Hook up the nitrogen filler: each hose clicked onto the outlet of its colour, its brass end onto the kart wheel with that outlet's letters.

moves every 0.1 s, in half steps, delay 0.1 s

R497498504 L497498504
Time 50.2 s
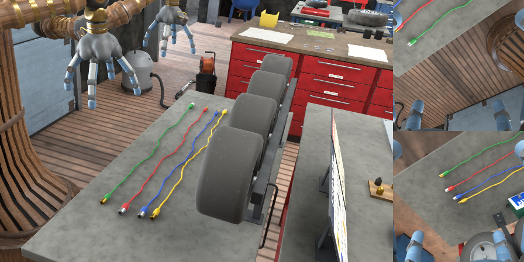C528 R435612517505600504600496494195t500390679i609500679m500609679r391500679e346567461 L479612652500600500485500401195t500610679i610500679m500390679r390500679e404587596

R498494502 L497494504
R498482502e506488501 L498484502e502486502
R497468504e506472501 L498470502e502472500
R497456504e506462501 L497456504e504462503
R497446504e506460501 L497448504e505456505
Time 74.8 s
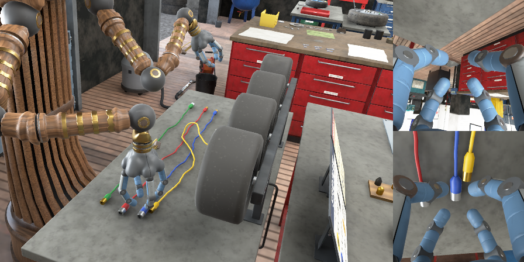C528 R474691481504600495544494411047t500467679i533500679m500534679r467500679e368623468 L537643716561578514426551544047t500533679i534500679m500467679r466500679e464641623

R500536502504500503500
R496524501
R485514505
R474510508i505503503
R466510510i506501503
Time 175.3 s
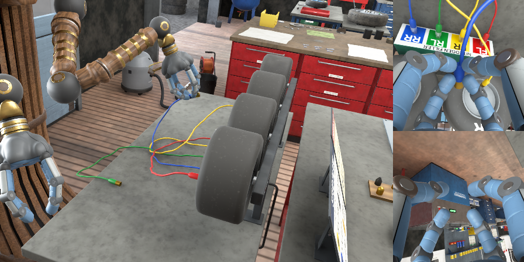C528 R423644408538578451585449486047t500467679i533500679m500533679r467500679e298563420 L505640581546588489449536578019t500520674i519502675m501482675r479501675e393623538

L497518402506516513500t500495497i494503496m490507495r516495490e473492491
L509526406506516513500t500496498i495503497m490506496r515495491e491490494
L524534411506514513500e511486496
L539536418505514515500t500495497i493503496m489509495r517496489e529484497
L549532430503512515500t500493496i490503495m489511494r520496488e547478498
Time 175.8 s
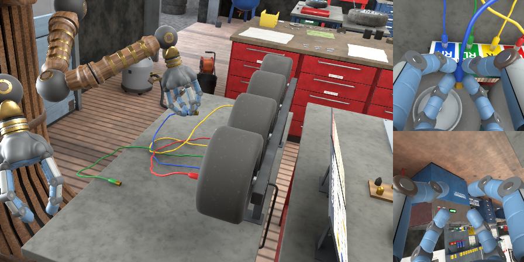C528 R423644408538578451585449486047t500467679i533500679m500533679r467500679e298563420 L508648554533594490457524587019t500520674i518501674m501481675r479501675e392620536

L555526445504510513500t500491495i488503493m489514492r522496486e559476502
L554518459503508509500r522496485e558478504
L552512473501504506500r523496485e554480506
L541506485m489514491
L532502493i489503494
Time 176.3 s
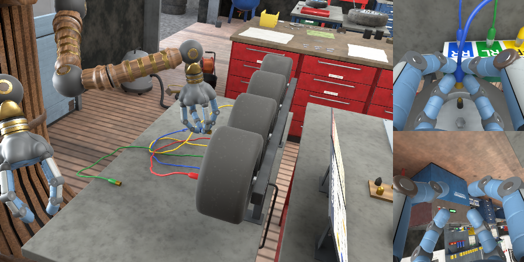C528 R423644408538578451585449486047t500467679i533500679m500533679r467500679e298563420 L520654541523597493461516591018t500519674i518501674m501482675r479501675e405615537

L516500499
Lt500497498i496503498m490507496r516496490
Lm490506496
hold
Li496502498
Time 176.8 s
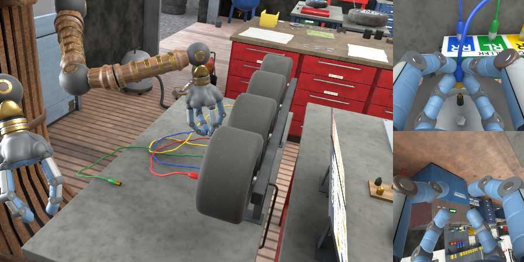C528 R423644408538578451585449486047t500467679i533500679m500533679r467500679e297563420 L524655540523597492461517591019t500520674i519501674m501482675r479501675e408614538

hold
hold
L506498501500500502500
L517496497
L523494496500500502500
L523496496499498504500
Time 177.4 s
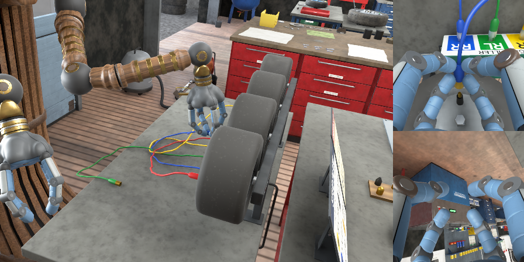C528 R423644408538578451585449486047t500467679i533500679m500533679r467500679e298563420 L526655539522597492461516591019t500520674i519501674m501481675r479501675e411614538

L519496497m490507496
L513496496
L511498498
L509498497i496501498
L506498499
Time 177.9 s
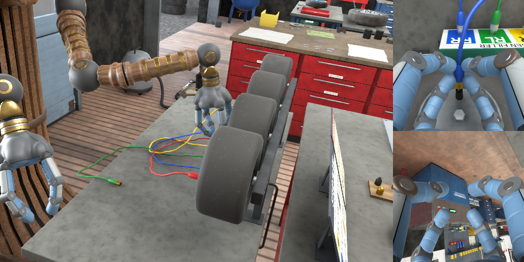C528 R423644408538578451585449486047t500467679i533500679m500533679r467500679e297563420 L531654537520598492460516590019t500520674i519501674m501481675r479501675e416611539

hold
Lt500496498i494501497m490509495r518496489
Lt500494497i491501495m490511493r520496487
Lt500491495i487501493m490515490r524496484
L504498503t500482488i474501482m491528479r535496472
L508498501t500479485i470501478m491532475r539496467
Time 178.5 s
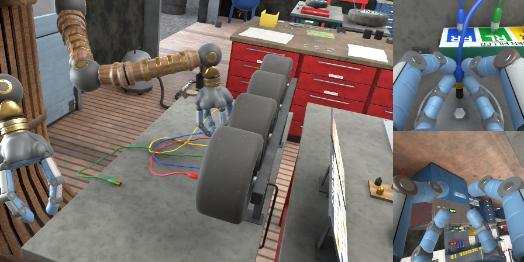C528 R423644408538578451585449486047t500467679i533500679m500533679r467500679e298563420 L532654537520598492460516590018t500519674i518500674m501482675r479502675e417611539

L510498500m491533475r540496467e510492502
L512498500e510490502
L514500499t500480487i471502480e512492502
L517500497m490532475
L517500497t500480487i467499475m498533473r535498473
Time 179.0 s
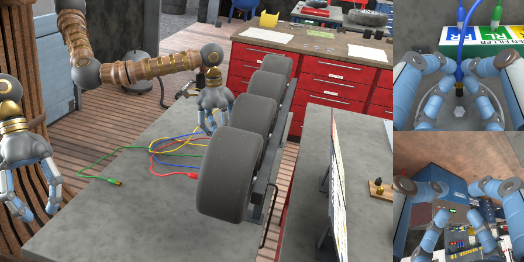C528 R423644408538578451585449486047t500467679i533500679m500533679r467500679e298563420 L534654536520598492460516590016t500518673i518500674m502483674r480502675e419609540

L515500497
L515500497
hold
L514500499
hold
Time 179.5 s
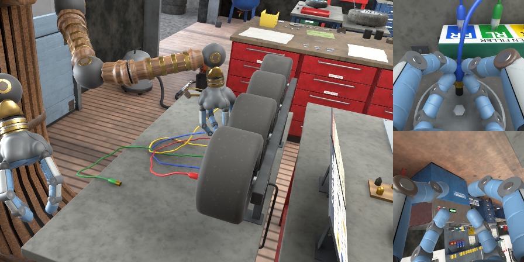C528 R423644408539578451585449486047t500467679i533500679m500533679r467500679e298563420 L535654536519598492459515590014t500519673i518501674m506486673r480503675e420609540

Lm494529476
L510500500
L504500503
L497500504
L495500503
L495500503
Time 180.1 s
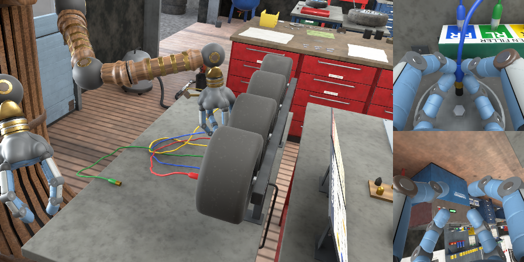C528 R423644408538578451585449486047t500467679i533500679m500533679r467500679e298563420 L534654536520598492460516590013t500518673i517500673m506486673r480502675e419609540

L495500503
hold
Lt500482488i468501476m494530475r536499472
Lt500483489i471501479m496528478r534499475
Lt500492495i486501491m497513491r516500490
L498500502t500501500i499500500m500499500r499500500
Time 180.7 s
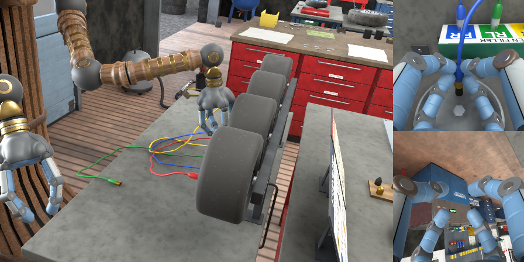C528 R423644408538578451585449486047t500467679i533500679m500533679r467500679e298563420 L534654537521597492460516590013t500518673i517499673m506486673r479501675e418610539

Li501500500
Lt500502500i501500500m500498500r498500500
Lt500502500i502500500m500497500r498500500
Lt500503500i503501500m500496500r496500500
Lt500503500i504501500
Lr496499500
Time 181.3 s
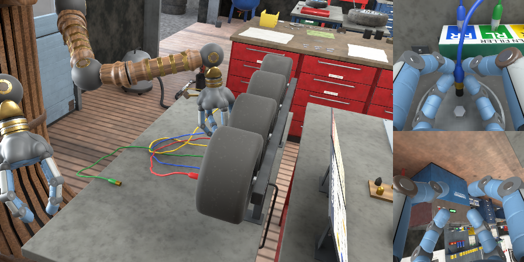C528 R423644408538578451585449486047t500467679i533500679m500533679r467500679e298563420 L534654536520598492460516590021t500522673i521499674m506482673r476502675e418610539

Lt500502501i504500501m499495502r497499501
Lt500505503i507500503m497490503r495499502
Lt500507505i508500504m496489505r495499503
Lt500507504i508500504m496491504r495500503
Lt500505503m497494503
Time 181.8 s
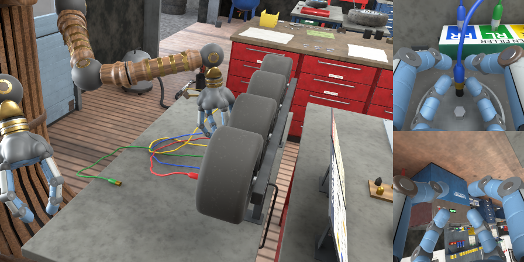C528 R423644408538578451585449486047t500467679i533500679m500533679r467500679e297563420 L534654536520598492460516590038t500529677i529499677m503471677r469500678e418610539

Lt500504501r498500501
Li502501500
L491486506
L482468509i501500500m500498500
L465454516493500493500m500499500r499500500e466490484
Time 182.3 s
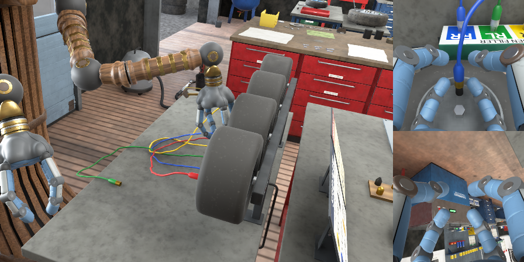C528 R423644408538578451585449486047t500467679i533500679m500533679r467500679e297563420 L533652537520598492460516590047t500534678i533500678m500467679r467500679e418610539

L445448523482502485500m500501500r501500500
L424454529477502480500t500499500i499500500m500503499r503500499
L411466533475502479500t500490496i485500494m500516493r516500493
L403480521475502481500t500498500i497500499m500503499r504500499e397530488
L397492506475502481500t500488494i482500491m500518491r518500491e385530494
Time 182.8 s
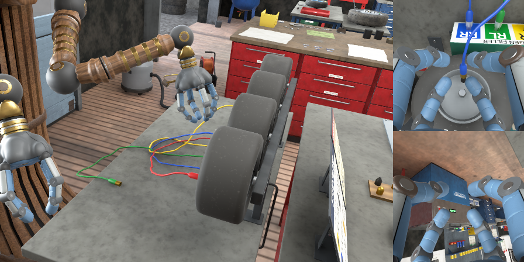C528 R423644408538578451585449486047t500467679i533500679m500533679r467500679e297563420 L515641543536590474466539586034t500528677i527500676m500475676r475500676e399613535

L394502491477504484500t500503503i506500504m500493504r493500504e378532501
L393506483480504488500t500495498i493500497m500506497r506500497e375532508
L397510474485502493500t500507504i510500506m500489506r488500506e379528517
L400512468489502496500t500504502i507500503e382522524
L402518466493504503500e390514523
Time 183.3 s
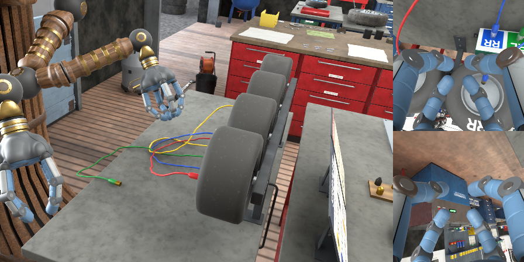C528 R423644408538578451585449486047t500467679i533500679m500533679r467500679e298563420 L487641537546578457474558577033t500528677i525500677m500475676r475500677e366621536

L405524465499504508500e402508525
L409534465504504513500e412502525
L413544466507504516500e424498525
L420554468511504520500e439496522
L426564469514504523500e456494517
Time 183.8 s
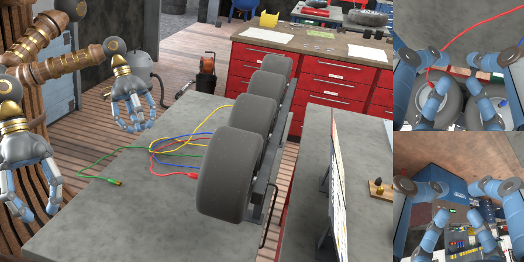C528 R423644408538578451585449486047t500467679i533500679m500533679r467500679e298563420 L462651527537582456471555579041t500531679i531500679m500470679r469500679e339624544

L436568472516504525500e470494509
L445568478516502523500e487496506
L456562482517502521500e496494499
L464554487515504521500
L473542491510502514500
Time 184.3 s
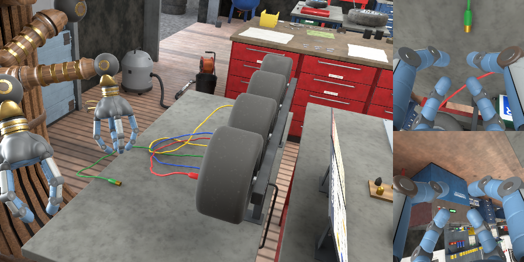C528 R423644408538578451585449486047t500467679i533500679m500533679r467500679e298563420 L445671520516594470463534587041t500531679i531500679m500470679r469500679e331623546

L481534495505500507500
L488520498
L494506501
hold
hold
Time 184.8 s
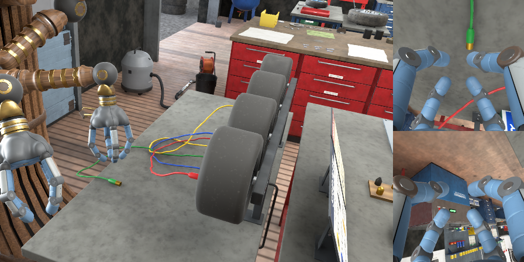C528 R423644408538578451585449486047t500467679i533500679m500533679r467500679e298563420 L442676519513595472463531587041t500531679i531500679m500470679r469500679e330624548

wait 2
L500498502
Le506524511
Le512548522
Le515556527
Le517556527
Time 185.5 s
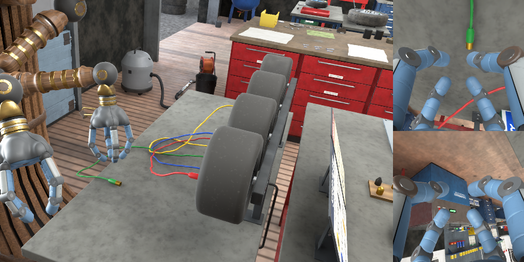C528 R423644408538578451585449486047t500467679i533500679m500533679r467500679e298563420 L442676519513595473462530588041t500531679i531500679m500470679r469500679e332632552

Le520554526
Le522552526
Le524548527
Le525546529
Le527546529
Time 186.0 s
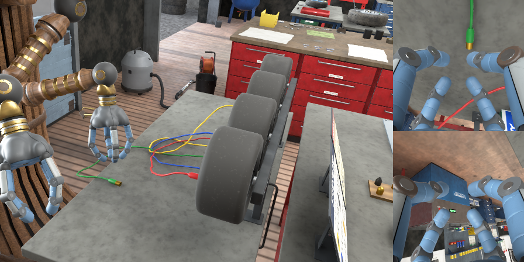C528 R423644408538578451585449486047t500467679i533500679m500533679r467500679e298563420 L442676519513595473462530588041t500531679i531500679m500470679r469500679e338647560

Le528544527
Le528542527
Le530540528
Le532536528
Le532534528
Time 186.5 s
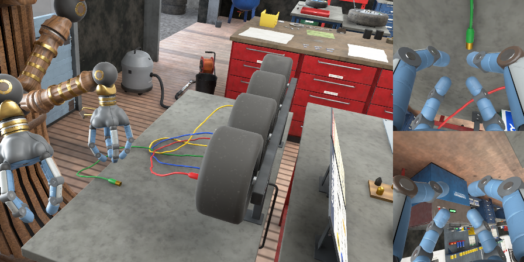C528 R423644408538578451585449486047t500467679i533500679m500533679r467500679e298563420 L442676519513595473462530588041t500531679i531500679m500470679r469500679e346658568

Le532532528
Le532532526
Le534530526
Le530524524
L500500502e521518518
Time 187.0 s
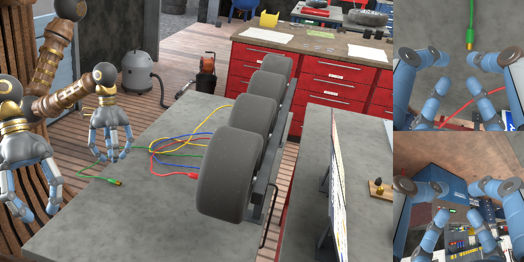C528 R423644408538578451585449486047t500467679i533500679m500533679r467500679e298563420 L442676519513595473462530588041t500531679i531500679m500470679r469500679e354667575

L495518503504500499500
L491542505511500496500
L489562506518500493500
L489572506522500490500
L493568505520498491500e511526543
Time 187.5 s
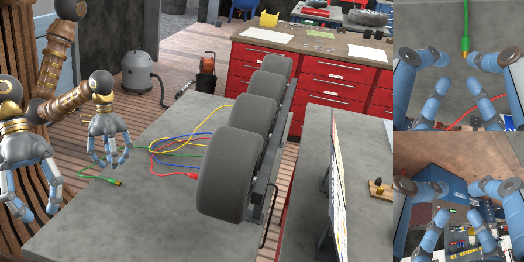C528 R423644408538578451585449486047t500467679i533500679m500533679r467500679e298563420 L441685520516597480463524590041t500531679i531500679m500470679r469500679e355672582

L500560502513498494500e511518530
L504548501
L505536497
L504530501
L502526502
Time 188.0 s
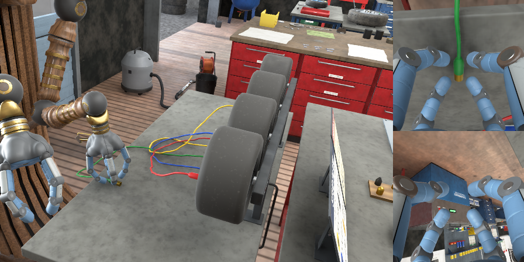C528 R423644408538578451585449486047t500467679i533500679m500533679r467500679e298563420 L441700520521597491463516592041t500531679i531500679m500470679r469500679e358676591

L500518502t500500501i499501501m500502500r502500500
Lt500502501i499502500m500504499r504500499
Lt500495498i489502495m500514493r514500493
Lt500489495i481502490m500523488r523500488
Lt500487494i478501488m500524486r524500486
